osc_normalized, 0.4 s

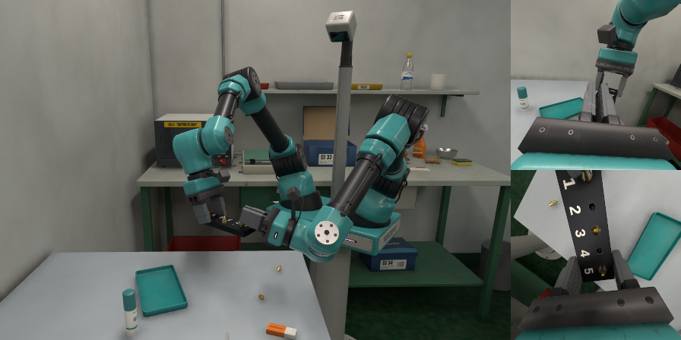R 697 -32 161, 0 34 -94, 100 0 0, 50. L 701 87 191, 34 -90 26, -93 -36 -3, 6. Camera 1369 606 526, -78 -57 -25, -60 80 1

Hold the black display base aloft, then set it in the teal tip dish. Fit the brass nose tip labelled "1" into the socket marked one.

[0.000, 0.000, 0.000, 0.000, 0.000, 0.000, 0.15, 0.001, 0.003, -0.051, 0.000, 0.000, 0.000, 1.00]
